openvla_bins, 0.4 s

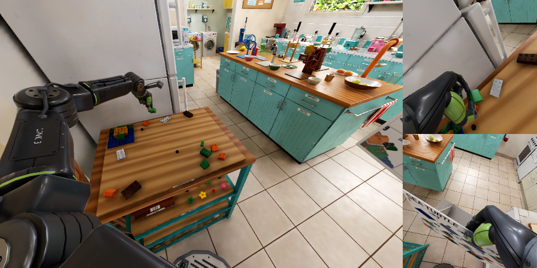R 640 -33 144, -35 53 77, 93 12 34, 0, tips 15 40 124, 20 53 126, 4 54 126, -13 52 121, -27 51 109. L -286 -141 768, 1 74 67, 21 65 -73, 11, tips 17 -29 107, 18 -65 108, 6 -45 62, -10 -43 56, -22 -42 51. Base. Head 24 41. Camera 1361, 0 -75 -66

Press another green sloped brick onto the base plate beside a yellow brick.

128 129 127 128 128 128 1 128 128 128 128 128 128 128 128 128 128 128 128 128 128 128 128 129 126 129 128 127 0 128 128 128 128 128 128 128 128 128 128 128 128 128 128 128 91 111 159 128 128
